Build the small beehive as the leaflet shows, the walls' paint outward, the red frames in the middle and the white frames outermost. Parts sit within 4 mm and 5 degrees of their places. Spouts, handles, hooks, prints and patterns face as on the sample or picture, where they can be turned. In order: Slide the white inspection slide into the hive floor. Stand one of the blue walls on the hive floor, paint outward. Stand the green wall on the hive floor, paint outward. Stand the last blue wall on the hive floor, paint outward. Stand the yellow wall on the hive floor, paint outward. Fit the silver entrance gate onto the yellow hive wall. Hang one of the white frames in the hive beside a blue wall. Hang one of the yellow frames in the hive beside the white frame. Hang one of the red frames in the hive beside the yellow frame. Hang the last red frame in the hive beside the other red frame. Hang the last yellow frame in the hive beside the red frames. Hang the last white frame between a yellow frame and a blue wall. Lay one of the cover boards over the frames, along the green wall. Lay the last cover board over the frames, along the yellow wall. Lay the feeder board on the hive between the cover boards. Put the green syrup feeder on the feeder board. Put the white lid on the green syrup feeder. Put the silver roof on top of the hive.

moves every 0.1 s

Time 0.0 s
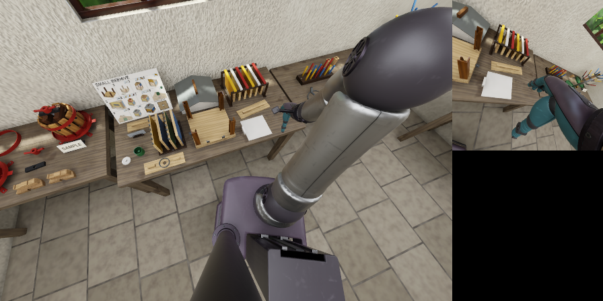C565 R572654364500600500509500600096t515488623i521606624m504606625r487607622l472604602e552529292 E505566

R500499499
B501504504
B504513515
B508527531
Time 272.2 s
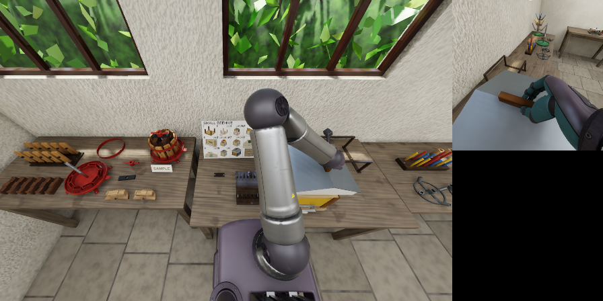C552 R622650359500586550600500500012t514534624i523561625m506561625r490544556l479539553e525553324 E500552

hold
hold
hold
hold
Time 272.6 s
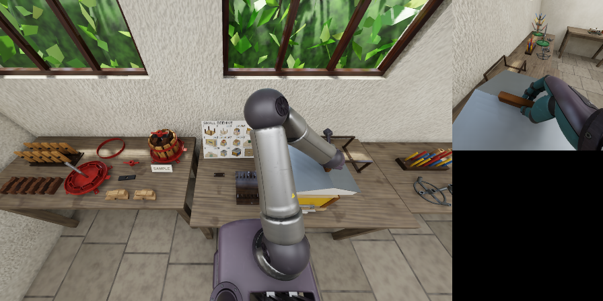C552 R622650359500586550600500500012t514534624i523561625m506561625r490544556l480538554e525553324 E500552

hold
R497509496501500499500
R495521494503500498500
R493533492504499497500
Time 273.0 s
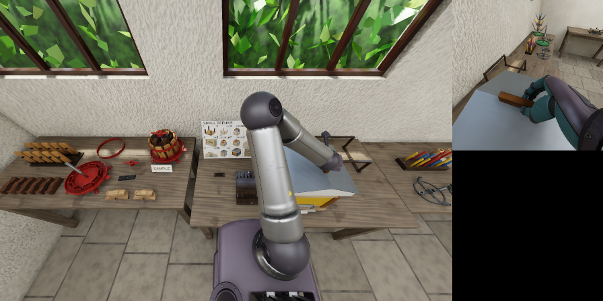C552 R621654359500586552600500500012t514534624i523561625m506561625r490544556l480538554e523557328 E500552

R494537491505499496500
R496535491e489556532
R498530492503500498500e494547524
R502522495e501532516
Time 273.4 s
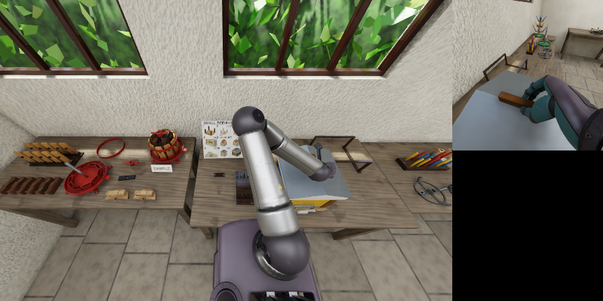C552 R620666357503584555600497500012t514534624i523561625m506561625r490544556l480538554e519575339 E500552

R505515497e508520510
R507508498501500501500e511508506
R507504499501500502500e513500503
R503501502e509497500
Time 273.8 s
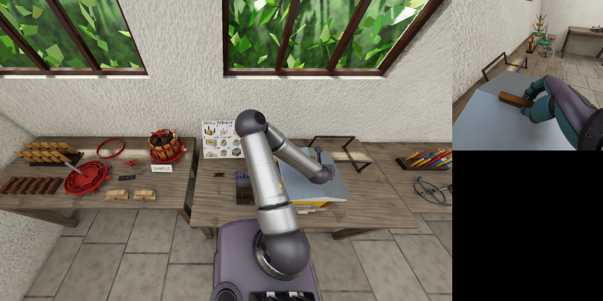C552 R622669357502583556600498500012t515534624i523561625m506561625r490544556l480538554e522580342 E500552

R500500506500500502500
R498500507499500501500
R498501506497500500500
R499502505496500500500
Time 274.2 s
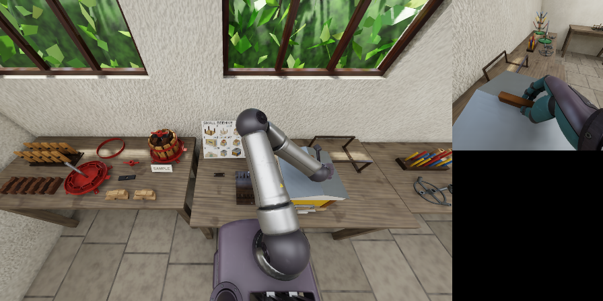C552 R621670359501584554600499500012t515534624i523561625m506561625r490544556l480538554e522579341 E500552

R499502503496500500500
R500503500
R500504497498500500500
R500503496
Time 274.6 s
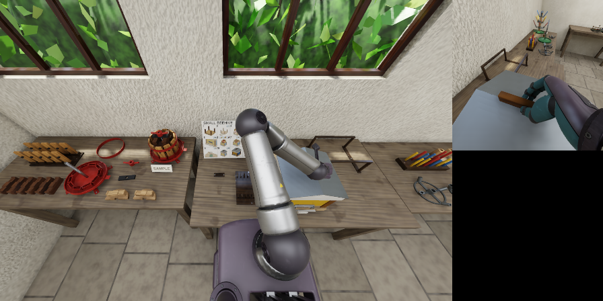C552 R621672360501586551600499500012t515534624i523561625m506561625r490544556l480538554e522579341 E500552

hold
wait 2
R500501498t504526489i498487495m500487494l499500500
Rt501509497i499496498m500495498l499500500
Rt500499500i500501500m500501500l501500500
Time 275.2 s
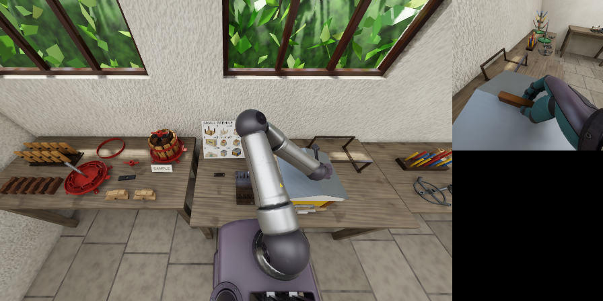C552 R621673359501586551600499500013t515534624i523561625m506561625r490544556l479538554e522580342 E500552

R500499499t500497500i500503500m499503500l501500500
R500492499t500495500i500505500m499505500
R500481499t500483499i500517500m500517499r500498504l500500502
R500468499t500475500i501524500m500522500r500497506
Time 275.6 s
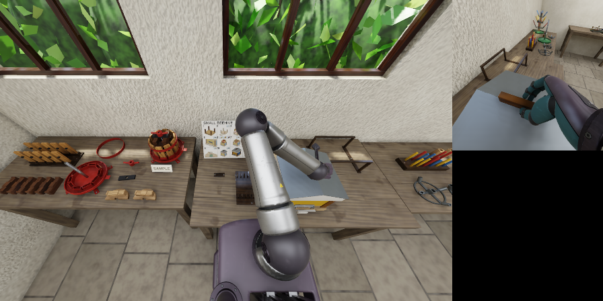C552 R621671359501586551600499500026t515527624i523568625m505568625r490543556l479538555e522578341 E500552

R500459499t500480500i501518500m501519500r500499504l500501504
R501454499r500497504
R501453499r500498503l500501503e505445463
R501458498r500498503e506451463
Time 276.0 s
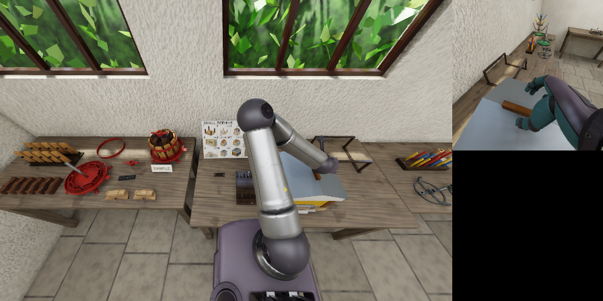C552 R621658360501586551600499500064t515507624i524586625m506586625r490539563l479539559e522564333 E500552

R501466498r500500502e506460467
R500479498e504475478
R500489499r500501501
Rr500501501
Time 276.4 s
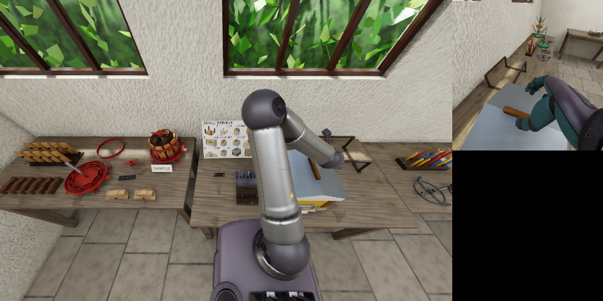C552 R621649360501586551600499500065t515507624i524586625m506587625r490539564l478539560e524553324 E500552

Rr500501501
Rr500500501
Rr500500501
hold
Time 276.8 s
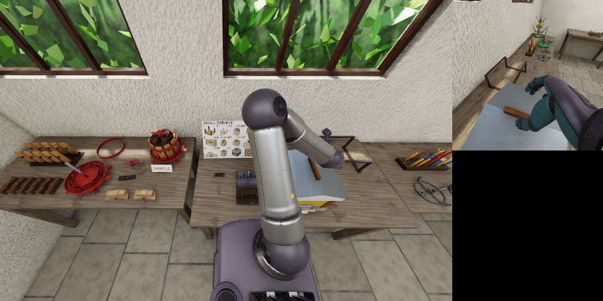C552 R621649360501586551600499500065t515507624i524586625m506587625r490540566l479539560e524553324 E500552

hold
hold
R501500499
hold
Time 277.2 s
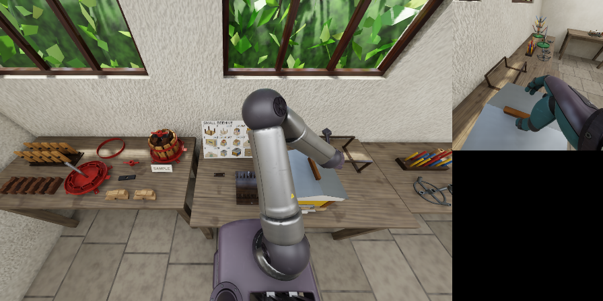C552 R621649360501586551600499500065t515507624i524586625m506587625r490540566l479539560e524553324 E500552

hold
hold
hold
hold
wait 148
done
